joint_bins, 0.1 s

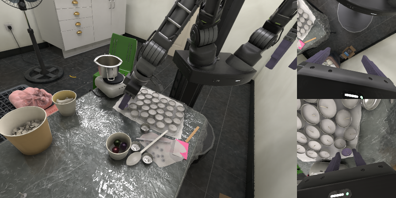R joints 2 24 -57 114 -21 30 86, 268 -604 30, -17 -29 -94, 87 -50 0, 42. L joints -63 23 -22 93 -6 79 44, 387 -60 287, 0 0 -100, 0 100 0, 110. Torso joints 534. Camera 731 -681 460, -71 28 -64, 24 96 15

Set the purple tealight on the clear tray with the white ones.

112 119 118 132 120 135 135 136 128 128 128 128 128 128 128 255 128
